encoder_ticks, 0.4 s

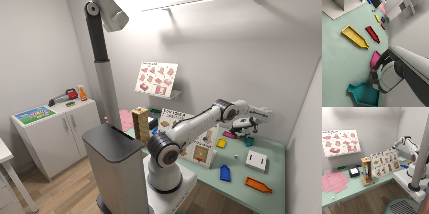R joints 21 68 46 17 85 -155, 792 -133 816, 24 -1 -97, 3 100 0, 4, tips 24 49 154, 25 86 157, 9 62 95, -14 61 84, -31 58 76. Torso joints 527. Base. Camera -324 -359 1561, 66 62 -42, 66 -75 -5
2288,2826,2573,2238,3019,289,4,24,49,154,25,86,157,9,62,95,-14,61,84,-31,58,76,527,0,0,2048

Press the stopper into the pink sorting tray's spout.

2290,2772,2654,2297,2938,372,0,24,53,154,26,80,156,9,62,106,-14,57,94,-30,55,85,527,0,0,2048
